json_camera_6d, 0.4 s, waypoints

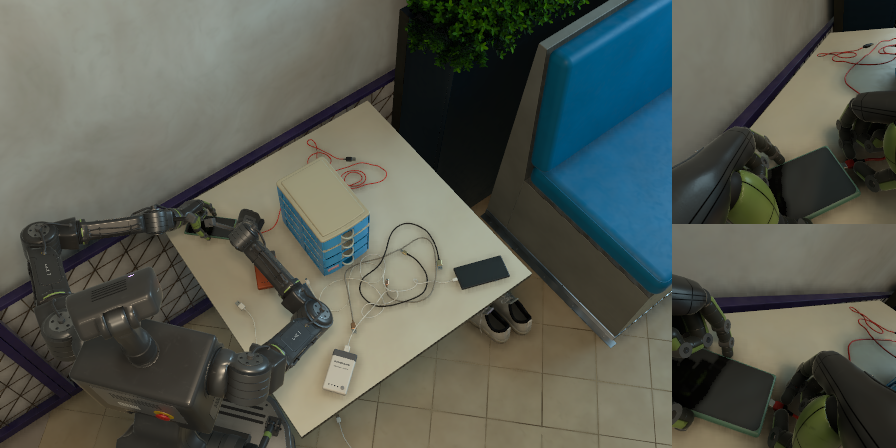R -289 23 2096, -27 41 87, 26 -84 47, 1, tips 19 34 106, 19 56 108, 7 45 63, -10 43 56, -22 42 51. L -380 2 2092, 43 50 75, -18 86 -48, 47, tips 19 -4 125, 15 -86 125, 6 -45 63, -10 -43 56, -22 -42 51. Base. Camera 1812, -2 -50 -86
{"right": {"position": [-0.289, 0.023, 2.096], "rotation": [-0.929, -0.349, -0.121, 0.255, -0.842, 0.475], "gripper": 0.001, "thumb": [0.019, 0.034, 0.106], "index": [0.019, 0.056, 0.108], "middle": [0.007, 0.045, 0.063], "ring": [-0.010, 0.043, 0.056], "little": [-0.022, 0.042, 0.051]}, "left": {"position": [-0.380, 0.002, 2.092], "rotation": [0.884, -0.074, -0.461, -0.177, 0.860, -0.478], "gripper": 0.047, "thumb": [0.019, -0.004, 0.125], "index": [0.015, -0.086, 0.125], "middle": [0.006, -0.045, 0.063], "ring": [-0.010, -0.043, 0.056], "little": [-0.022, -0.042, 0.051]}, "base": [0.000, 0.000, 0.000]}

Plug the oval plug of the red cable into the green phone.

{"right": {"position": [-0.287, 0.020, 2.097], "rotation": [-0.968, -0.139, -0.207, 0.018, -0.868, 0.496], "gripper": 0.000, "thumb": [0.019, 0.039, 0.103], "index": [0.020, 0.051, 0.105], "middle": [0.007, 0.045, 0.063], "ring": [-0.010, 0.043, 0.056], "little": [-0.022, 0.042, 0.051]}, "left": {"position": [-0.379, 0.007, 2.096], "rotation": [0.885, -0.066, -0.461, -0.181, 0.863, -0.471], "gripper": 0.032, "thumb": [0.014, -0.015, 0.125], "index": [0.016, -0.073, 0.125], "middle": [0.006, -0.045, 0.063], "ring": [-0.010, -0.043, 0.056], "little": [-0.022, -0.042, 0.051]}, "base": [0.000, 0.000, 0.000]}
